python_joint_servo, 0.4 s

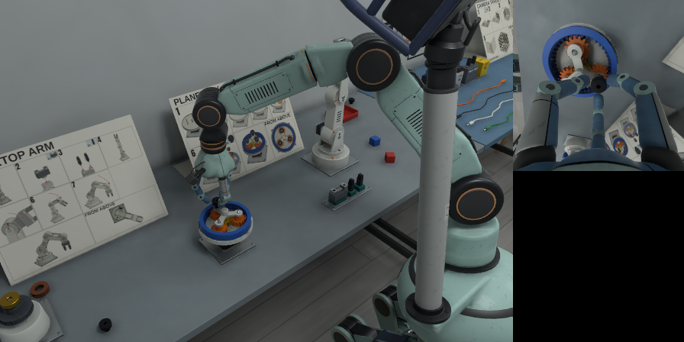R joints -48 28 79 -9 65 57, 376 409 914, 1 1 -100, 99 -12 0, 30, tips 0 -23 146, 20 12 147, -20 12 146. Torso joints 147. Base. Camera -352 829 1586, 65 -49 -58, -61 -79 -1
arm.servo_j([-0.832, 0.480, 1.384, -0.158, 1.133, 1.003])
arm.gripper.move(0.030)
arm.move_thumb(0.000, -0.023, 0.146)
arm.move_index(0.020, 0.012, 0.147)
arm.move_middle(-0.020, 0.012, 0.146)
torso.move(0.147)
base.move(0.000, 0.000, 0.000)

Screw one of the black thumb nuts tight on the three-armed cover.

arm.servo_j([-0.832, 0.485, 1.377, -0.158, 1.142, 0.069])
arm.move_thumb(0.000, -0.022, 0.146)
